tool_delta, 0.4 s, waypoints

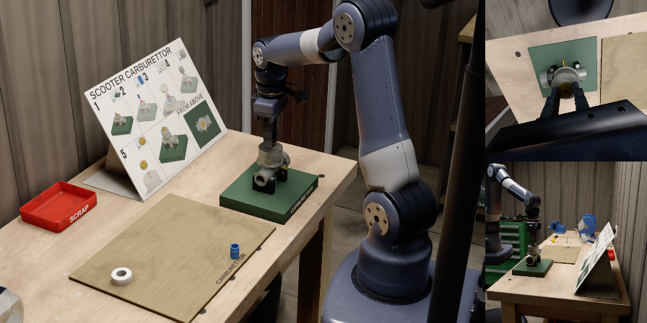R 64 860 1605, 0 100 0, -35 0 -94, 27. Base. Camera 1017, 0 50 87, 100 0 0

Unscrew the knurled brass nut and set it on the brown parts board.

R500500499500500390495 B500500500
